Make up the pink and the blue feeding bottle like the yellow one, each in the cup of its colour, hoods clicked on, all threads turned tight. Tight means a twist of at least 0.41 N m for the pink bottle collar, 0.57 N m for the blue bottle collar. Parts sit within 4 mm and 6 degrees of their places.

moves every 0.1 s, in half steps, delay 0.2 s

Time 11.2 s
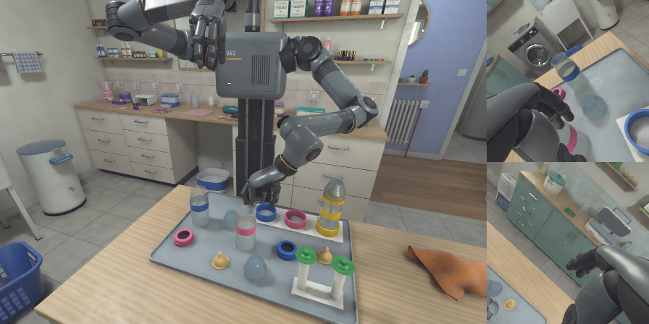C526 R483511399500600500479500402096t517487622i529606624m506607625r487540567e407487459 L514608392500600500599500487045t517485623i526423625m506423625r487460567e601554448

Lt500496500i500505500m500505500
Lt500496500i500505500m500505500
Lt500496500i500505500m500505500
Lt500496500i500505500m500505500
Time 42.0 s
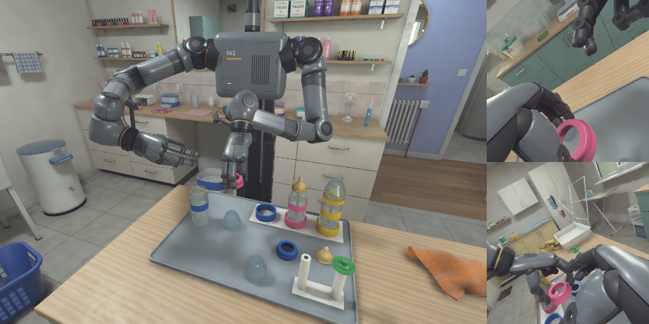C526 R465574401575544549554500416091t517493624i528600625m506600625r487540566e393534481 L498590397500600499510501600056t517495624i526422625m506422625r486458556e574576463

R597544496e532528471 L607484523502468499500
R597544496e536530470 L607486523501468497500
R597546496e541530468 L609488523501468497500
R595548497e546530467 L604492522502470499500
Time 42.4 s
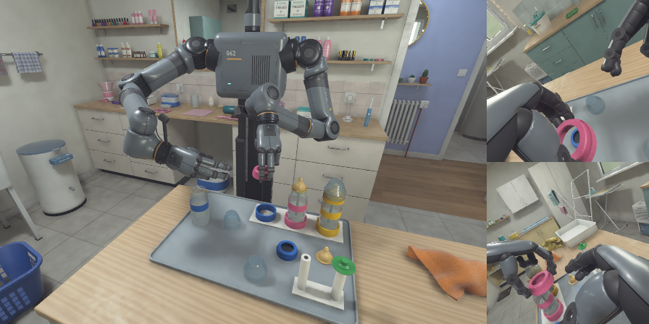C526 R483583400576543549554500416091t517493624i528600625m506600625r487540566e398539476 L518586401499600500489500599056t517495624i526422625m506422625r486458556e582577471

R595550497e551530469 L599496520502470499500
R592550496e556530469 L578506516501476497500
R590552497e561532470 L554512511499482498500
R590556497e568532473 L529510507
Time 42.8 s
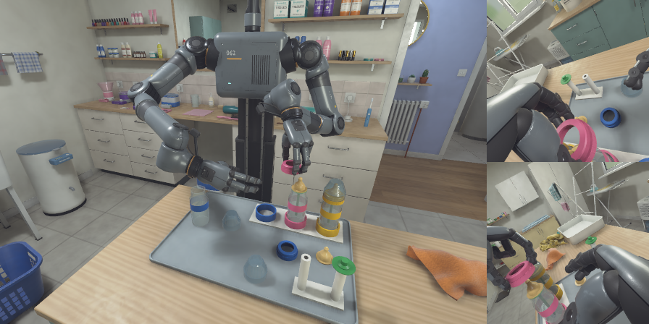C526 R506594399576543549554500416091t517493624i528600625m506600625r487540566e412547467 L542585406500600500465500594056t517495624i526422625m506422625r486458556e593576485

R588560497e574532477
R580562496e578532479 L500502500
R570566497 L499502498502500499500t502488500m500507498r500499500
R552558498
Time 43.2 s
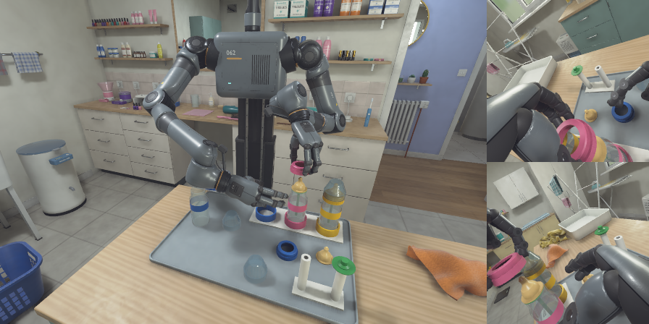C526 R525607399576543549554500416091t517493624i528600625m506600625r487540566e428554462 L545586407500600500462500592056t517495624i526422625m506422625r486458556e595576488

R531546498
R512528500
hold
hold
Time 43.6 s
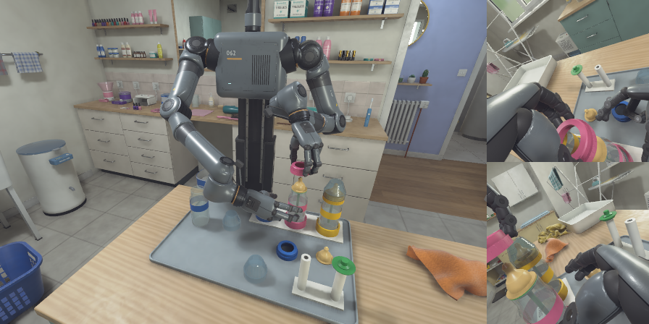C526 R533617398576543549554500416091t517493624i528600625m506600625r487540566e439559461 L546587407500600500462500592056t518495624i526422625m506422624r486457556e594576488

hold
R510506506t500502500i500498500m500498500 L503512496
R521516513t500505500i500495500m500495500 L503524494
R532522521 L504536495
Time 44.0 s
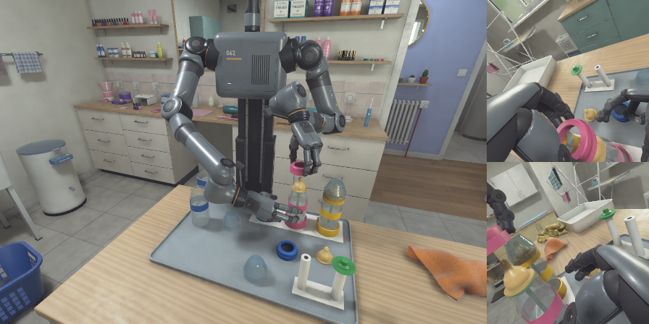C526 R533618399576544549554500416090t517493624i528600625m506600625r487540566e440559462 L545587407500600500462500592056t518495624i526422625m506422624r486457556e594576488

R537522525t500504500i500495500m500495500 L502546499
R537520525t500504500i500495500m500495500 L501546502
R531518522t500504500i500495500m500495500 L501542502
R522514515t500504500i500495500m500495500 L500536500t499488500
